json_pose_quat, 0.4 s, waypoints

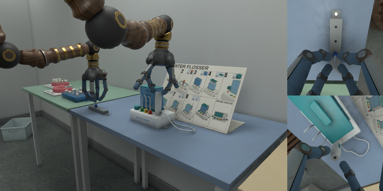R 716 -144 170, -13 -2 -99, 10 -100 1, 39, tips 0 -29 179, 146 0 158, 0 29 179, -145 0 158. L 640 274 75, 0 0 -100, -69 -72 0, 27, tips 0 23 179, 23 0 179, 0 -23 179, -23 0 179. Base. Camera 33 -781 365, 66 71 -23, 73 -68 -1
{"right": {"position": [0.716, -0.144, 0.170], "rotation": [0.008, 0.997, 0.048, -0.067], "gripper": 0.039, "thumb": [0.000, -0.029, 0.179], "index": [0.146, 0.000, 0.158], "middle": [0.000, 0.029, 0.179], "ring": [-0.145, 0.000, 0.158]}, "left": {"position": [0.640, 0.274, 0.075], "rotation": [0.002, 0.928, -0.373, 0.001], "gripper": 0.027, "thumb": [0.000, 0.023, 0.179], "index": [0.023, 0.000, 0.179], "middle": [0.000, -0.023, 0.179], "ring": [-0.023, 0.000, 0.179]}, "base": [0.000, 0.000, 0.000]}

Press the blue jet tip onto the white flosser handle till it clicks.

{"right": {"position": [0.705, -0.169, 0.204], "rotation": [0.020, 0.997, 0.063, 0.042], "gripper": 0.050, "thumb": [0.000, -0.035, 0.179], "index": [0.146, 0.000, 0.157], "middle": [0.000, 0.034, 0.179]}, "left": {"position": [0.640, 0.275, 0.042], "rotation": [0.001, 0.928, -0.373, 0.002], "gripper": 0.022, "thumb": [0.000, 0.020, 0.179], "index": [0.019, 0.000, 0.179], "middle": [0.000, -0.019, 0.179], "ring": [-0.019, 0.000, 0.179]}}
